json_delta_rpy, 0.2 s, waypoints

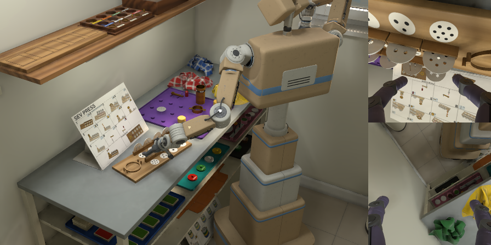R 359 -389 328, 0 0 -100, 0 100 0, 126, tips 0 -74 146, 0 74 147. L 80 679 90, 78 18 -60, -43 86 -29, 72, tips 0 45 146, 0 -44 147. Base. Camera -1530 1181 1285, 78 -33 -53, -39 -92 0

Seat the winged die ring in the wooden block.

{"right": {"position": {"x": -0.3, "y": -0.3, "z": 0.0}, "rotation": {"roll": 0.1, "pitch": -0.1, "yaw": 0.0}}, "left": {"position": {"x": 27.8, "y": -24.4, "z": 25.7}, "rotation": {"roll": -13.1, "pitch": 0.3, "yaw": 5.2}, "grip": 0.59, "thumb": {"thumb_x": 0.0, "thumb_y": 1.0, "thumb_z": 0.0}, "index": {"index_x": 0.0, "index_y": -1.5, "index_z": -0.1}}, "base": {"forward": 0.1, "left": 0.0, "turn_left": 0.0}}
